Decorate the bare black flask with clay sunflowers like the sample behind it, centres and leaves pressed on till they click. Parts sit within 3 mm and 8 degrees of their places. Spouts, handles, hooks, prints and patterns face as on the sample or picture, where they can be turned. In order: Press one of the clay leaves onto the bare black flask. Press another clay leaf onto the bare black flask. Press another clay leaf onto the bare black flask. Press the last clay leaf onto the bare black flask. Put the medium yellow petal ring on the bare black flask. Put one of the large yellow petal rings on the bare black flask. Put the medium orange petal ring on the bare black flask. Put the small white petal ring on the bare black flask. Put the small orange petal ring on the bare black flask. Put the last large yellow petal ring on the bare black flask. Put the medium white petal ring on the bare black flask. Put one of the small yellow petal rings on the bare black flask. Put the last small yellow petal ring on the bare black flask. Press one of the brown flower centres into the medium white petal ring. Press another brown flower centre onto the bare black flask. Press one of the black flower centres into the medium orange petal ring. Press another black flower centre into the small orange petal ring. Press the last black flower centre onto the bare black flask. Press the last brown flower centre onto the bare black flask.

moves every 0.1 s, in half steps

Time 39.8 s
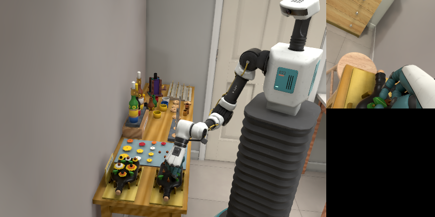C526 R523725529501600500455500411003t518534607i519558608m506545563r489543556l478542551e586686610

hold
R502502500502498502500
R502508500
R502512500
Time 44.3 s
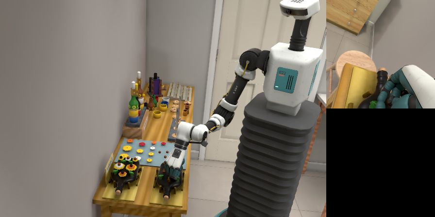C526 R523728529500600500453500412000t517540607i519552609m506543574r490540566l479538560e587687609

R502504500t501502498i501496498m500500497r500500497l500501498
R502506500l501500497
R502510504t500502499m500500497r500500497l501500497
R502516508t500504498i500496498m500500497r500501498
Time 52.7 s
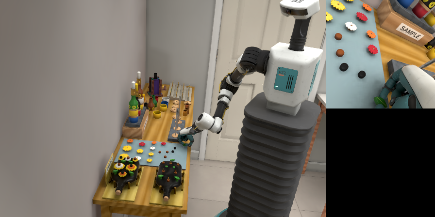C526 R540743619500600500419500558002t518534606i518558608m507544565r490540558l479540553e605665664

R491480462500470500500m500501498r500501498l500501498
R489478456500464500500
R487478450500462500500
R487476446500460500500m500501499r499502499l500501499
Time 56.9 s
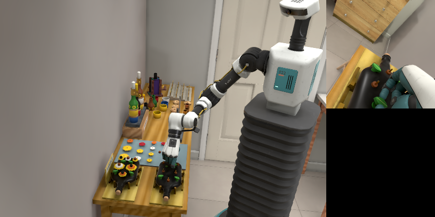C526 R520727549500600500477500403003t517534606i518558607m507545563r490543556l478542551e573674636

R502498502500512500500
R504502500500512500500
R502506500
R502510498
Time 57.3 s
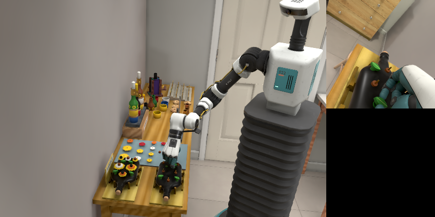C526 R521728550500600500471500404003t517534606i518558607m507545563r490543556l478542551e575675637

R500508498
R502504498
hold
hold
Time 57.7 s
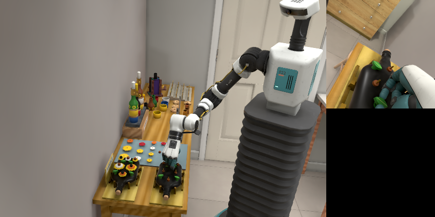C526 R521729550500600500471500404003t517534606i518558607m507545563r490543556l478542551e575676636

Rt500502499i500498499
Rt501500500i500499500
Rt500498500i500502500
Rt500495502i500503500
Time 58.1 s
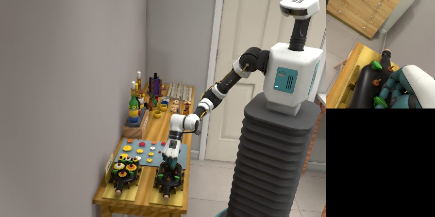C526 R521729550500600500471500404004t518533606i518559608m507545563r490543556l478542551e576676636

Rt500496501
Rt500498500
Ri500502500m500499505r500499502l500498504
Rt500501499i499502500m500498507r500498506l500499503
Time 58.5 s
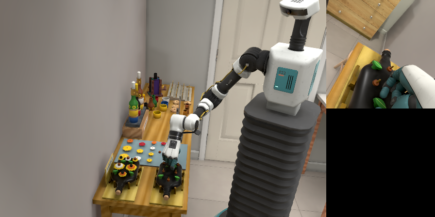C526 R521729550500600500471500404009t518529607i518562607m507545564r490543557l478541551e575676636

R500492498m500498507r500499504l501498506
R502482498m500500506l501500503
R502478498m500500504r500500502l500500503
Rl500500502
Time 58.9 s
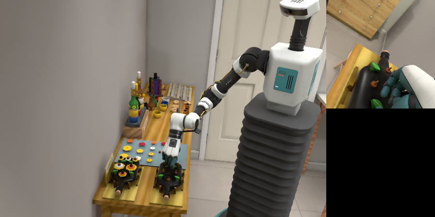C526 R521727550500600500471500404008t518530606i518563607m507543572r490541561l479540556e574675637

Rm499500502r500500502
Rr500500502l500500502
Rm500500501r500500502
Rt500505500i501495500r500499503l501499501
R500496498500510500500l501499501
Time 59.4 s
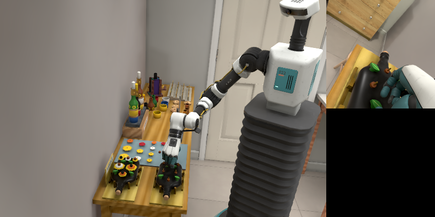C526 R521727550500600500471500404007t518531606i518563608m506543574r490541565l478540559e574674637

R498496496500518500500
R500496496500516500500t500502500i500495500
hold
Rt500501500i500495500
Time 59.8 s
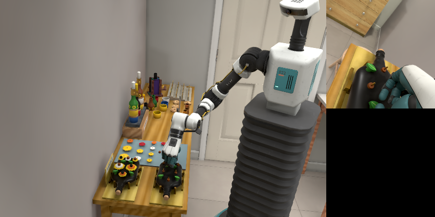C526 R520726549500600500463500407000t518536606i519556608m507543574r490540566l479539560e576676636

Rt500502500i501495500
Rt500503500
Rt500503500
Rt500504500
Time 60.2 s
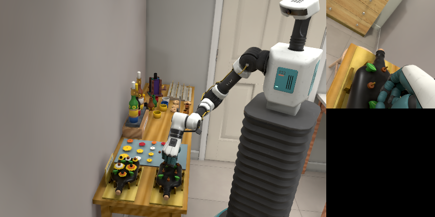C526 R520726549500600500463500407000t518538607i519552608m507543574r490540566l479539560e576676636

Rt500504500i500499500
R502500498t500505500
R502502498t500502498i500497498m500500499r500500499l500500499
R502504498m500500497r500500497l500500498
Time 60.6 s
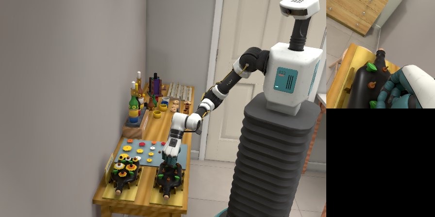C526 R520727549500600500463500407000t517540607i519552608m507543574r490540566l479539559e577676636

R502504498500498500500t501502498l501500497
R502502498500486500500m500500497r500500497
R500502498500474500500m500500497r500501498l501501498
R500508498500478500500r500501498l500501498
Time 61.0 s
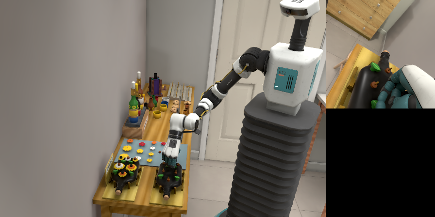C526 R520728549500600500473500404000t518540606i519551607m507543570r490541562l479539556e575675636

R500516500t501505498i501495498
R502524500t501510494i502490494m500500499r500501498
R500528500t502516491i503486491m500500497r500501498l500501498
R500530502r500500497
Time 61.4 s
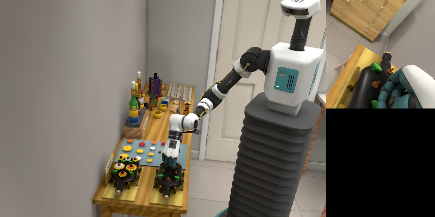C526 R520729549499600499475499403000t518540604i520550606m507544568r490542560l479540555e574675635

R500528502m500500497r500501497l500501498
Rt502515493i503487493m500500497l500501498
Rr500501498l500501498
Rm500501498
R502516502t501513494i502489494m500501500
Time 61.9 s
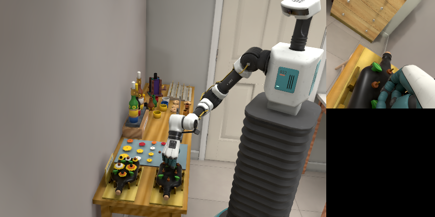C526 R520729549499600499475499403000t518540604i520550605m507544564r490542557l478542552e574676634

R502494502t500504499i500500499m500501503r500498502l501498502
R502478504t500493502i499511501m500497506r500498507l501497504
R502470508t500488502i498515502m499499506r500499505l500498504
R504470520500496500500t500488502i498513502r500500504l500499503
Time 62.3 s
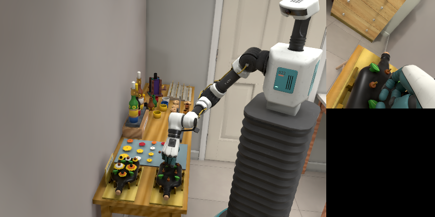C526 R520726550500600500475500403001t518535606i519559607m507542569r490540562l479539555e572673638

R505476532500492500500m500501505r500500502
R503482546500488500500l500500502
R503492560500486500500r500500502
R501502572500482500500r500500502l500500502
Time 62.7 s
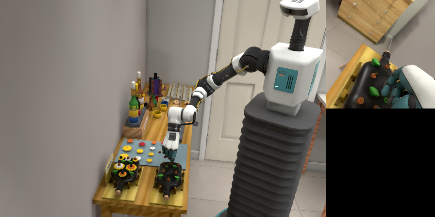C526 R521723559500600500482500402012t518528607i517566608m507543574r491540564l478539557e565660649

R501510582500480500500
R501520582500482500500l501500502
R501530576500482500500
R501540566500484500500
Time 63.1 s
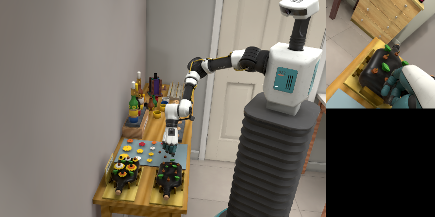C526 R521727575500600500495500400012t518528607i517566608m507543574r491540565l479539559e555637658

R501544552502488500500
R503548538502490500500
R504548524
R504542512500496498500
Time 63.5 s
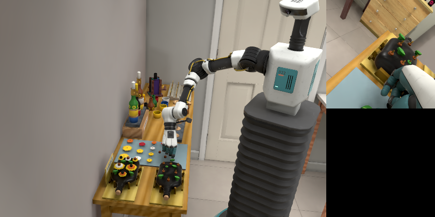C526 R520737584500600500503500400012t518528607i517566608m507543574r491540565l479539560e558641659

R504536504
R502524498
hold
hold
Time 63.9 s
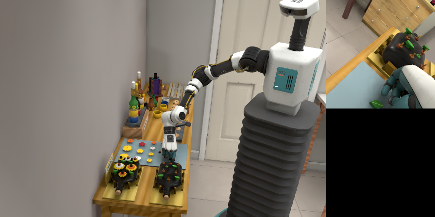C526 R521743585501600500503500400012t518528607i517566608m507543574r491540565l479539560e563650657

hold
R502498498
R502500498
R500508498
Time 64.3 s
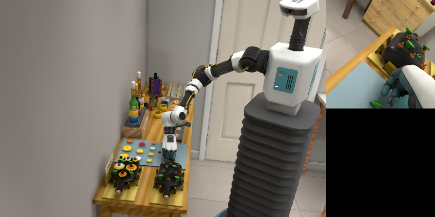C526 R521743585500600500503500400012t518528607i517566608m507543574r491540565l479539560e563650657

R500516498500500502500
R502518498
R502512498
hold
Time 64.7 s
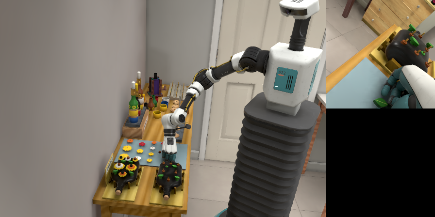C526 R521747585500600500503500400012t518528607i517566607m507543574r491540565l479539560e565654656

hold
Rt500505500i501495501
hold
hold
Ri500495500
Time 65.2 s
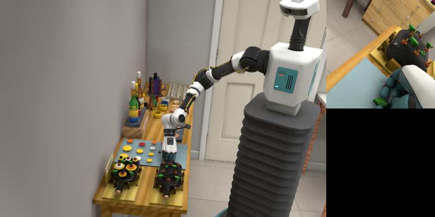C526 R521746585500600500503500400005t518532607i518561608m507543574r491540565l479539560e565654655

Rt500501500
Rt500502500
Rt500499499i500499499
Rt500502498i501497498m500500498r499500498l500500498
